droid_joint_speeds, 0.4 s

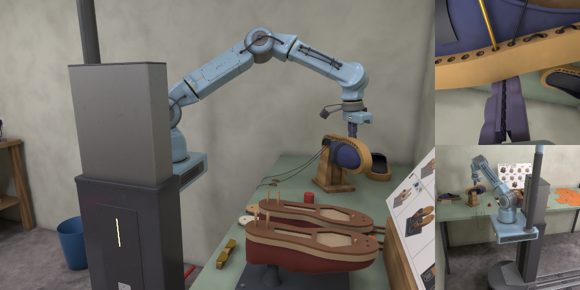R joints 57 53 -33 71 13 69 -52, 242 -621 1005, 4 -8 -100, 87 49 0, 2. Torso joints 582. Base. Camera -826 -557 1222, 90 36 -24, 37 -93 -2

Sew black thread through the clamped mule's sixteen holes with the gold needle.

[0.01, 0.03, 0.00, -0.06, -0.01, 0.04, 0.01, 1.00, 0.000, 0.000, 0.000, 0.000]
